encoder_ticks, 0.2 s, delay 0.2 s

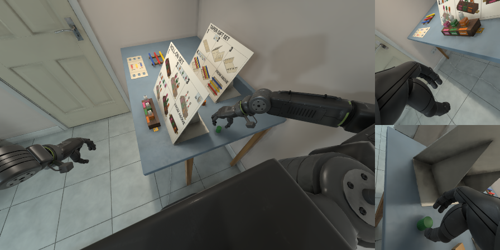R joints 105 96 -126 129 85 -39 -15, 371 -302 62, 0 1 -100, 71 71 1, 40, tips 12 13 104, 20 65 105, 5 66 105, -8 34 55, -18 33 50. L joints 108 78 -123 135 52 -49 51, 423 241 99, 0 0 -100, -94 33 0, 36, tips 13 -15 104, 20 -63 105, 6 -63 105, -8 -34 55, -18 -32 50. Torso joints 719. Base. Camera 119 -28 539, 53 -22 -82, -38 -92 0
3243,3142,618,3515,3016,1609,1873,40,12,13,104,20,65,105,5,66,105,-8,34,55,-18,33,50,3272,2940,643,3587,2636,1490,2633,36,13,-15,104,20,-63,105,6,-63,105,-8,-34,55,-18,-32,50,719,0,0,2048

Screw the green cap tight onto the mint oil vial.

3232,3127,605,3503,3007,1634,1876,36,12,16,104,20,62,105,5,64,105,-8,34,55,-17,33,50,3272,2940,643,3587,2636,1490,2633,36,13,-15,104,20,-64,105,6,-63,105,-8,-34,55,-17,-32,50,719,0,0,2048
